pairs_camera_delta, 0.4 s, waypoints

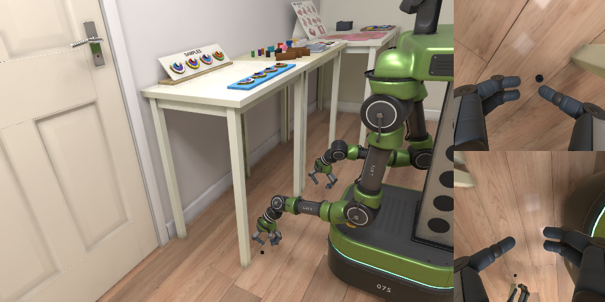R 492 181 1549, 9 90 44, 78 21 -60, 40, tips 0 -29 129, 12 28 130, -12 28 131. L 190 437 1403, 10 90 43, -99 10 3, 25, tips 0 22 129, 12 -21 131, -12 -20 131. Base. Camera 1087, -9 -90 -44

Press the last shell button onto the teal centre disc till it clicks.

R: position x=+0 y=+0 z=+0 grip=-1 thumb thumb_x=+0 thumb_y=+0 thumb_z=+0 index index_x=+0 index_y=+0 index_z=+0 middle middle_x=+0 middle_y=+0 middle_z=+0 | L: position x=-28 y=+40 z=+36 rotation rx=+0.1 ry=-0.3 rz=+0.6 thumb thumb_x=+0 thumb_y=+0 thumb_z=+0 index index_x=+0 index_y=+0 index_z=+0 middle middle_x=+0 middle_y=+0 middle_z=+0 | base forward=+0 left=+0 turn_left=+0.0
